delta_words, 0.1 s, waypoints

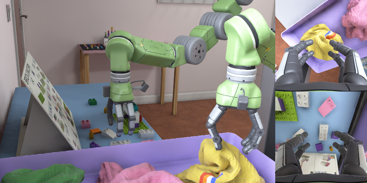R -45 386 892, 1 100 1, 36 0 -93, 70, tips 18 -43 146, 18 43 146, -18 43 146, -18 -42 146. L 225 310 637, 0 100 0, -97 0 24, 42, tips 18 29 147, 18 -29 147, -18 -29 147, -18 29 147. Base. Camera 460, 1 29 96, 100 -3 0

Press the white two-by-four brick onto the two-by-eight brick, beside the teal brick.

R left 1 down 20 near 9 cw 5 open 1t500500500i500501500m500500500r500499500 L away 1 tipaway 0 close 1t500500500i500500500m500500500r500500500 B500500500
